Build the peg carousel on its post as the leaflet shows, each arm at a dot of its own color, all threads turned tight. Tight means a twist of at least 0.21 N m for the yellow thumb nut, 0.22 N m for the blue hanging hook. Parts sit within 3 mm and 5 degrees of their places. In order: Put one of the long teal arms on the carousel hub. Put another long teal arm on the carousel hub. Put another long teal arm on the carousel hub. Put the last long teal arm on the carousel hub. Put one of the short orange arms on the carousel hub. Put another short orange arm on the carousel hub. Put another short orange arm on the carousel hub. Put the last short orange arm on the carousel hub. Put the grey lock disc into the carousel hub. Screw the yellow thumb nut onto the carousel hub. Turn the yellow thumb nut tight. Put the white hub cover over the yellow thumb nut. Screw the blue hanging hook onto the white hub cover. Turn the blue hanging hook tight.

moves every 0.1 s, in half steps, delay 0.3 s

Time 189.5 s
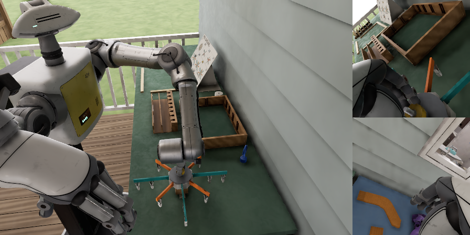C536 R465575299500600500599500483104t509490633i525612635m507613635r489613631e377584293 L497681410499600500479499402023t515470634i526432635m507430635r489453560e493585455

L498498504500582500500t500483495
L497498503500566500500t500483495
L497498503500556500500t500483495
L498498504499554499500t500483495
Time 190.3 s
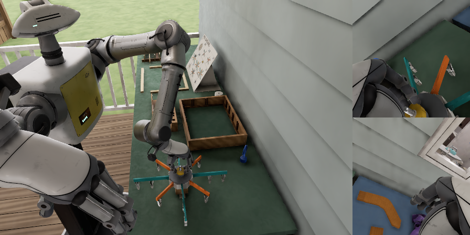C536 R465575299500600500599500483104t509490633i525612635m507613635r489613631e377584293 L497681410500600500401500488023t515470634i526431636m507430635r489453560e492568461

L498498504499552501500t500482495
L497498503497552500500t500483495m500505498
L497498500497550500500t500483496i499511497
L497498500500550500500t499484496m501503499
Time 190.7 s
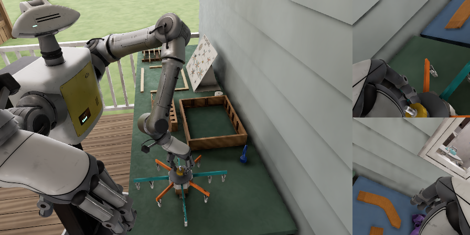C536 R465575299500600500599500483104t509490633i525612635m507613635r489613631e377584293 L497681410500600501403500526022t515470634i526430636m506432635r489453560e493563466

L497498500500546500500t499484495i499513496
L494498500499536501500t499484495e500490511
L494498500499522501500t499484495
Lt499483495i499512496m500502499
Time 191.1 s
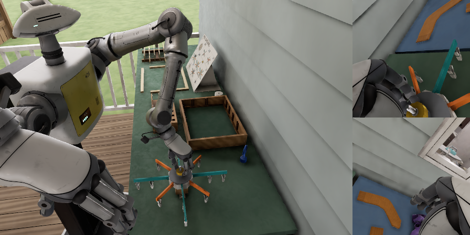C536 R465575299500600500599500483104t509490633i525612635m507613635r489613631e377585293 L497681411500600501420500560022t515469634i525429636m506434634r489453560e495561473

Lt499483495i499513496
Lt499483495
L497498503500500500500t499483495
Lt498483495
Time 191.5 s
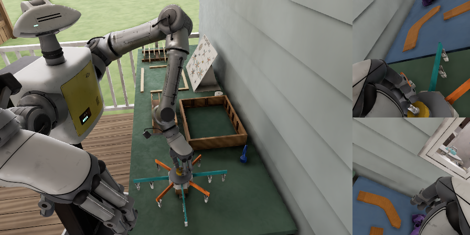C536 R465575299500600500599500483104t509490633i525612635m507613635r489613631e377585293 L497681411500600500431500572022t515469634i525428636m507435634r489453560e495559475

Lt498483495i499514496m501501500
Lt498483495
L497498503500500500500t498483495
Lt498484495
Lt498484495
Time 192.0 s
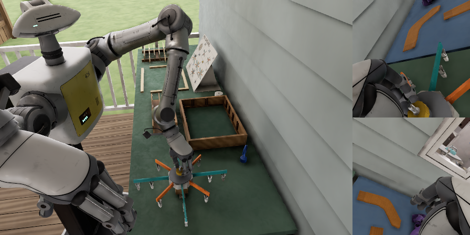C536 R465575299500600500599500483104t509490633i525612635m507613635r489613631e377585293 L497681411501600501431500572021t515469634i526428636m507435634r489453560e495559475

Lt498484495
Lt498484495
L496498501t499492498i499507498m500500499
L493498498499502501500t500501500i500501500m500501500
L492498497i500499500m500499500
hold
Lt500500499i500499500m500498500
Lt500501500i500499500m500498501
